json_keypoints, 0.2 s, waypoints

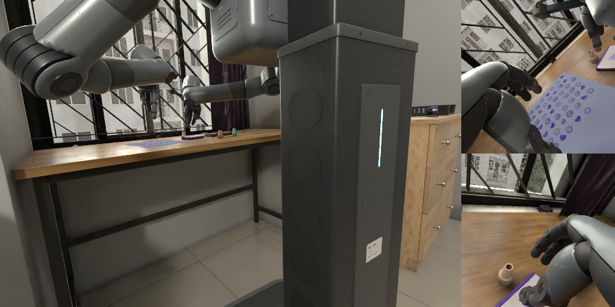R 728 -2 841, 32 12 -94, 76 -62 18, 43, tips 17 14 124, 26 74 125, 6 74 125, -13 40 67. L 555 199 895, 31 -3 -95, -94 11 -31, 80, tips 17 2 123, 28 -95 125, 6 -95 124, -13 -41 67. Base. Camera -351 365 854, 86 -48 -16, -49 -87 -5
{"right": {"points": [689.1, -17.3, 953.4, 703.6, 17.3, 835.1, 751.9, -22.1, 846.5], "thumb": [16.8, 14.5, 124.1], "index": [26.0, 74.3, 125.2], "middle": [5.6, 74.3, 125.0], "ring": [-13.1, 40.3, 67.1]}, "left": {"points": [517.9, 203.0, 1009.3, 508.1, 205.0, 879.7, 602.7, 193.9, 911.1], "thumb": [17.1, 1.7, 123.1], "index": [28.0, -95.0, 124.6], "middle": [5.6, -95.2, 124.0], "ring": [-13.1, -40.7, 66.9]}, "base": [0.0, 0.0, 0.000]}

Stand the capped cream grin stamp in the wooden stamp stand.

{"right": {"points": [698.5, -12.3, 953.6, 711.2, 16.2, 833.9, 761.6, -13.3, 847.2], "thumb": [16.8, 13.5, 123.1], "index": [25.3, 70.9, 124.2], "middle": [5.6, 73.3, 124.0], "ring": [-13.4, 41.0, 65.5]}, "left": {"points": [519.6, 202.0, 1009.8, 508.2, 204.1, 880.2, 603.5, 193.2, 910.7], "thumb": [16.5, 1.3, 123.0], "index": [28.3, -94.6, 124.6], "middle": [5.6, -94.4, 124.0], "ring": [-13.2, -40.6, 66.2]}}
